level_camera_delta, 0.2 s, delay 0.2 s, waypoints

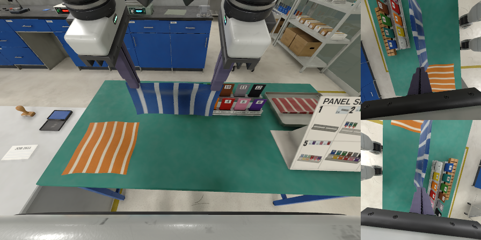R 93 203 276, 1 96 27, 4 -27 96, 2. L -123 204 287, 1 96 28, -5 28 -96, 2. Base. Head 0 52. Camera 537, 0 79 62, 100 0 0

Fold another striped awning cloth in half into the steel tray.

R507446512513497499498 L508446507513497500499 B500500500 E499498
